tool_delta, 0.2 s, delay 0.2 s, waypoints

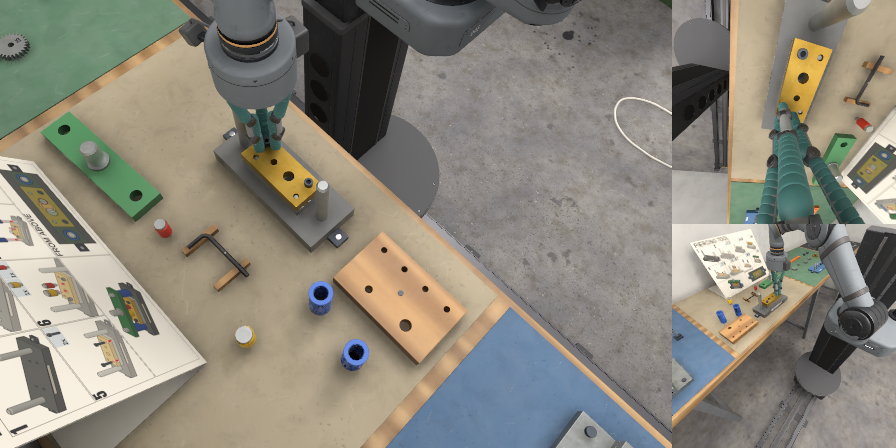R -73 614 391, 1 100 0, 19 0 -98, 12. Base. Camera 1564, 4 92 39, 100 -5 0

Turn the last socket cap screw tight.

R500500500500500508488 B499500500
